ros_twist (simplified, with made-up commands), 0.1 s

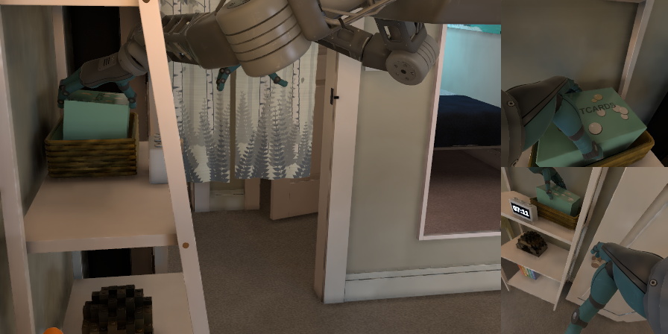R 220 -500 1087, -4 26 -97, 100 1 -4, 96, tips 15 -36 106, 21 130 107, 4 130 108, -13 131 104. L 580 -236 1114, 12 -55 -82, -99 -1 -14, 96, tips 16 18 119, 20 -114 118, 4 -114 119, -13 -119 114. Base. Camera 461 968 1341, -15 -94 -30, -99 15 2

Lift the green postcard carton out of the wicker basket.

right_twist: {linear: {x: 0.000, y: 0.000, z: 0.000}, angular: {x: 0.00, y: 0.00, z: 0.00}}
right_gripper: {position: 0.096}
right_thumb: {thumb_x: 0.000, thumb_y: 0.000, thumb_z: 0.000}
right_index: {index_x: 0.000, index_y: 0.000, index_z: 0.000}
right_middle: {middle_x: 0.000, middle_y: 0.000, middle_z: 0.000}
right_ring: {ring_x: 0.000, ring_y: 0.000, ring_z: 0.000}
left_twist: {linear: {x: -0.034, y: 0.003, z: 0.073}, angular: {x: 0.03, y: -0.31, z: 0.00}}
left_gripper: {position: 0.096}
left_thumb: {thumb_x: 0.011, thumb_y: -0.005, thumb_z: 0.001}
left_index: {index_x: 0.000, index_y: 0.000, index_z: 0.000}
left_middle: {middle_x: 0.000, middle_y: 0.000, middle_z: 0.000}
left_ring: {ring_x: 0.000, ring_y: 0.000, ring_z: 0.000}
cmd_vel: {linear: {x: 0.000, y: 0.000}, angular: {z: 0.00}}
